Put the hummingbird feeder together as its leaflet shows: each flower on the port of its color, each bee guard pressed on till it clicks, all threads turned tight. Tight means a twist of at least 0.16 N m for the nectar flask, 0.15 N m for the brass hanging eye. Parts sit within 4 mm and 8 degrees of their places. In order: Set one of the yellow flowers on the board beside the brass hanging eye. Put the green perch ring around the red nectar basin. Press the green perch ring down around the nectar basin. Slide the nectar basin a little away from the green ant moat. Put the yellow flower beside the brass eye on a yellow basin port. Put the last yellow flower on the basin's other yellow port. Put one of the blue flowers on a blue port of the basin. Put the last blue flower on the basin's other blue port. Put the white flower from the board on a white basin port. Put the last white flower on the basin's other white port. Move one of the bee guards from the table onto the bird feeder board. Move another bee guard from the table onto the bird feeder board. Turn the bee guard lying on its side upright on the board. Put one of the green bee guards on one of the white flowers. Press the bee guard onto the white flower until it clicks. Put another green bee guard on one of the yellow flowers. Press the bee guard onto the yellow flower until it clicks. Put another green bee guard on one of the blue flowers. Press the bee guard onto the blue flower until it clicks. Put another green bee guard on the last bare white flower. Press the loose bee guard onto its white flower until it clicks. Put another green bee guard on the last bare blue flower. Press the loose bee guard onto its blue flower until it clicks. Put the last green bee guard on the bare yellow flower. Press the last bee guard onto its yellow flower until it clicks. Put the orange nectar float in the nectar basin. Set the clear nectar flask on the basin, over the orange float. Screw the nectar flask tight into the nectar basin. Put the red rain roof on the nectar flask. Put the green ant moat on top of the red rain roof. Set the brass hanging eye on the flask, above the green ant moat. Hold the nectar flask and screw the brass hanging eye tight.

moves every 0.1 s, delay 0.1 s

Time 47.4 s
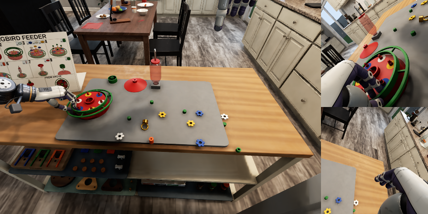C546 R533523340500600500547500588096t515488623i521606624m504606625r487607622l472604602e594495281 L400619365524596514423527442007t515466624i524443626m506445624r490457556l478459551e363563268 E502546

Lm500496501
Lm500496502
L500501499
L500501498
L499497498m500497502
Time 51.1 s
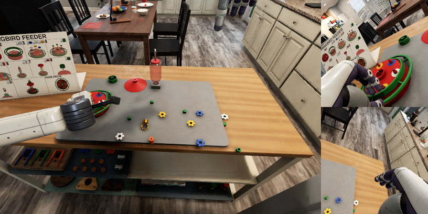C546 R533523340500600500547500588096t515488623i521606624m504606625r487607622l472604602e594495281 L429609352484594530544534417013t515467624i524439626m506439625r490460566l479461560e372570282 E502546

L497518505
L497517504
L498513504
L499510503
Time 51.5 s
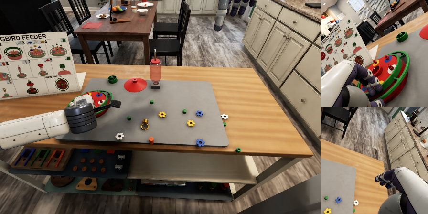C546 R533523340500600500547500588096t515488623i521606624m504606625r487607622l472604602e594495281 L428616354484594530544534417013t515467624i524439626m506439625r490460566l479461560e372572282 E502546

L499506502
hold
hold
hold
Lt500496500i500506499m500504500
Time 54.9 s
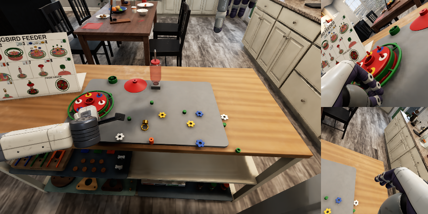C546 R533524340500600500547500588096t515488623i521606624m504606625r487607622l472604602e594495281 L432621347486595527542530414003t515462625i524445626m506444626r491459562l479461556e372574280 E502546

L471471553486512494500t500515499i498485498r499500502l500500502
L469481557486512494500m500495499r499500502l500500501
L471494554487511494500e506490513
L476504545490510495500r500500501e509495516
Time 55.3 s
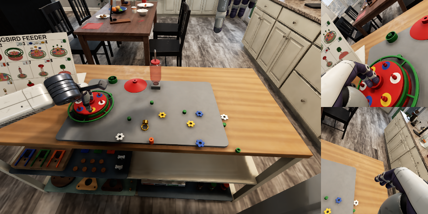C546 R533524340500600500547500588096t515488623i521606624m504606625r487607622l472604602e594495281 L421609368496600507528508404052t515487624i524419625m506419625r490460565l479461559e370565282 E502546

L485506528494506497500
L493504512
hold
hold
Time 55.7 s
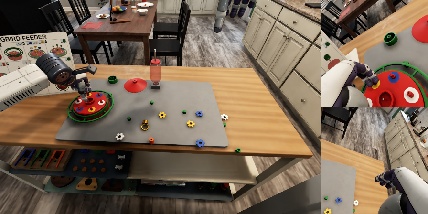C546 R533524340500600500547500588096t515488623i521606624m504606625r487607622l472604602e594495281 L416610377501600500521500402053t515487624i524419625m506419625r490460566l478461560e372564284 E502546

hold
hold
hold
L500501500
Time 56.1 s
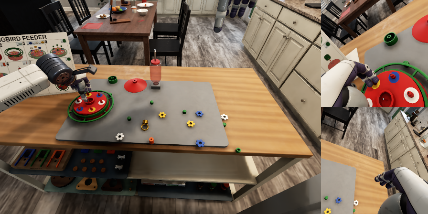C546 R533524340500600500547500588096t515488623i521606624m504606625r487607622l472604602e594495281 L416611377500600500521500402053t515487624i524419625m506419625r490460566l478461560e372564284 E502546

L500501500
hold
L500501500
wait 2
L500506500
L501512499
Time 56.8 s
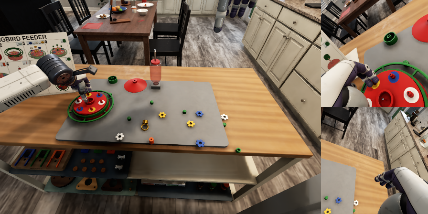C546 R533524340500600500547500588096t515488623i521606624m504606625r487607622l472604602e594495281 L416611377500600500521500402053t515487624i524419625m506419625r490460566l478461560e372564284 E502546

L501516499
L500514500
L500512500
L500510500
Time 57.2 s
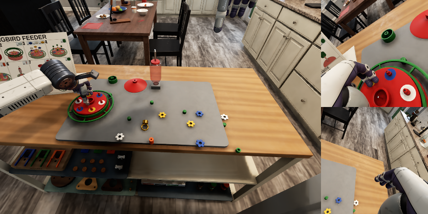C546 R533524340500600500547500588096t515488623i521606624m504606625r487607622l472604602e594495281 L416616377500600500521500402053t515487624i524419625m506419625r490460566l478461560e372566284 E502546

L500506500
hold
hold
Lt500495500i500505500m500505500
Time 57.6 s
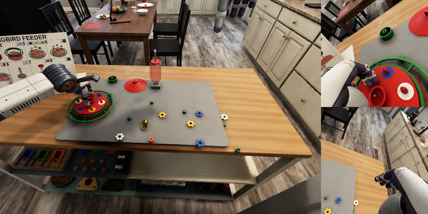C546 R533524340500600500547500588096t515488623i521606624m504606625r487607622l472604602e594495281 L416618377500600500521500402053t515487624i524419625m506420625r490460566l478461560e372567284 E502546

hold
Lt500495500i500505500m500505500
Lt500496500i500505500m500505500
Lt500496500i500505500m500505500
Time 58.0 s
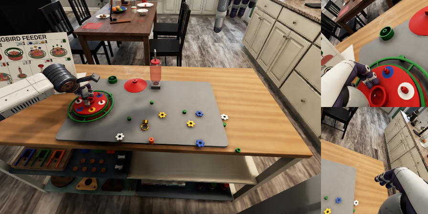C546 R533524340500600500547500588096t515488623i521606624m504606625r487607622l472604602e594495281 L416619377500600500521500402043t515483624i524424625m506425625r490460566l478461560e372567284 E502546

Lt500496500i500505500m500505500
Lt500496500i500505500m500499500
Li500501500m500502500
Lt501488498i499505499m500506498r500499498l500499498
Lt502480495i499508498m499511497r500500497l501500497
L501501497t501484496i499507498m500508497l501499497
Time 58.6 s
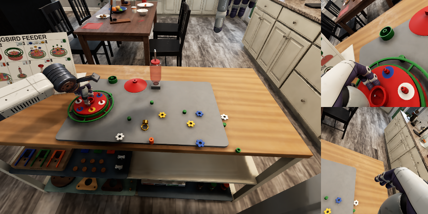C546 R533524340500600500547500588096t515488623i521606624m504606625r487607622l472604602e594495281 L416618377500600500521500402036t515480624i524428625m506428625r490460565l478461559e373567284 E502546

L503500493t501484496i499509498m500509497r500500497l501499497
L504500489t501485497r500500497
L505500486t501483497i499511498m500512497l500500498
L506500486t502482496i499512498r500500497l500500498
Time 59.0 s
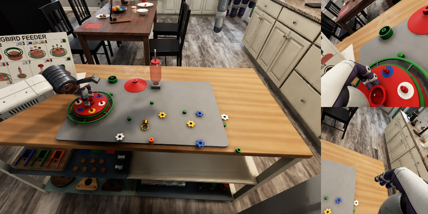C546 R533524340500600500547500588096t515488623i521606624m504606625r487607622l472604602e594495281 L417619374500600500521500402035t515478624i524428625m506428625r490460561l479460555e372567283 E502546

L506500486t502480495m499513496l500500498
L505500486t502478494i498513497m499513496r500499497l500499498
L505500487l500499498
L504500489r500499498l500499498
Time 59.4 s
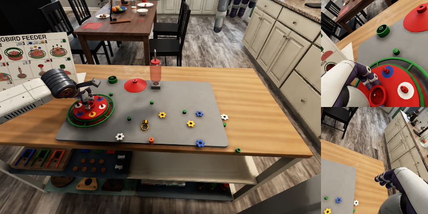C546 R533524340500600500547500588096t515488623i521606624m504606625r487607622l472604602e594495281 L419618369500600500521500402034t515478624i524429626m506428625r490459558l478459553e370567280 E502546

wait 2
Lr500499499
hold
Lt501484496i499510498m500510497
Lt500494499i500503499m500503499
Lt500501500i500499500m500499500r500501501
Lt500503500i500497500m500497500
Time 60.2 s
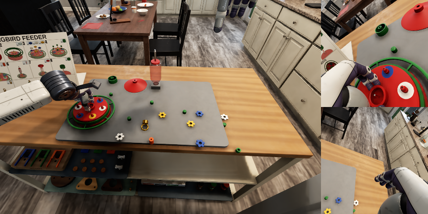C546 R533524340500600500547500588096t515488623i521606624m504606625r487607622l472604602e594495281 L419618367500600500521500402037t515479624i524428625m506427625r490458556l478459551e369567279 E502546

Lt500505500i500495500m500495500
Lt500508500i499491500m500492500r500500503l500500503
Lt500506500i499493500m501492500r500501504l500501503
Li500497500m501493500r499499505l501502506
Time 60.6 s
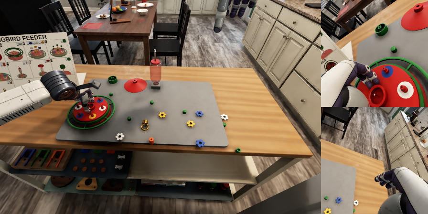C546 R533524340500600500547500588096t515488623i521606624m504606625r487607622l472604602e594495281 L420619367500600500521500402049t515485624i524421626m506421625r490459558l478459553e369567279 E502546

Lr500500505
Lr500500504l500500503
L500497500r500501503l500500502
L500485500l500500502
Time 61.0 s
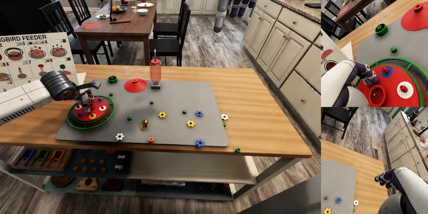C546 R533524340500600500547500588096t515488623i521606624m504606625r487607622l472604602e594495281 L420618367500600500521500402054t515487624i524420626m507417625r490459564l478460558e369567279 E502546

L500472501m500501500r500500502
L500475500m500503500r500500501
hold
L500499500
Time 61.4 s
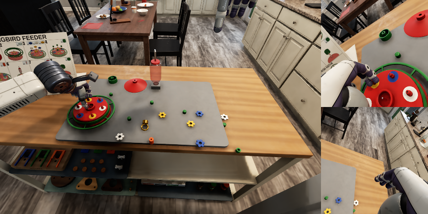C546 R533524340500600500547500588096t515488623i521606624m504606625r487607622l472604602e594495281 L420610367500600500521500402053t515487624i524420626m507418625r490460566l478461559e369564280 E502546

hold
hold
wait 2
L500499500
L500499500
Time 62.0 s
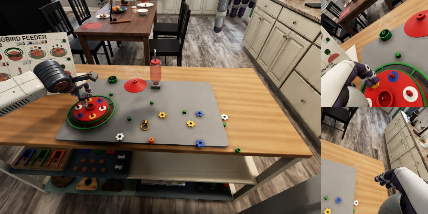C546 R533524340500600500547500588096t515488623i521606624m504606625r487607622l472604602e594495281 L420610367500600500521500402053t515487624i524420626m507419625r490460566l478461559e369564280 E502546

hold
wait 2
Lt500502501i499496501m499505498
Lt500510501i496488501m498518489
Lt500518500i494480499m499531471
